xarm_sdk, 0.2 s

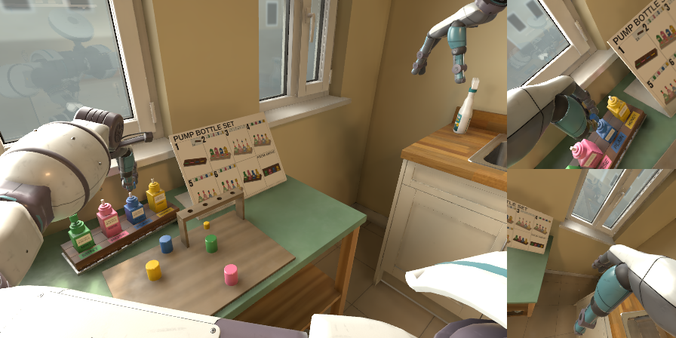R 707 -281 1319, 0 0 -100, 100 0 0, 119, tips 21 -14 152, 30 130 154, 6 130 155. L 842 585 1031, 6 1 -100, -99 -13 -6, 2, tips 20 -45 152, 35 -75 155, 8 -59 152. Base. Camera 36 400 1455, 86 -21 -46, -24 -97 -2
right.set_servo_cartesian([706.6, -280.9, 1319.4, -179.9, 0.1, 90.1])
right.set_gripper_position(850)
right.move_thumb(21.3, -13.6, 151.9)
right.move_index(30.0, 129.6, 153.6)
right.move_middle(5.7, 130.3, 154.5)
left.set_servo_cartesian([841.8, 585.1, 1031.4, -176.6, 0.1, -82.4])
left.set_gripper_position(11)
left.move_thumb(20.5, -45.2, 152.4)
left.move_index(34.8, -74.9, 155.3)
left.move_middle(8.4, -59.4, 152.3)
base.move(0.0, 0.0, 0.0)

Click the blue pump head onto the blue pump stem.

right.set_servo_cartesian([705.8, -280.9, 1319.9, -179.9, 0.0, 90.1])
left.set_servo_cartesian([849.3, 594.8, 1023.0, -176.1, 0.4, -82.3])
left.set_gripper_position(0)
left.move_thumb(24.9, -60.9, 147.1)
left.move_index(31.2, -58.3, 149.4)
left.move_middle(8.6, -60.2, 152.8)
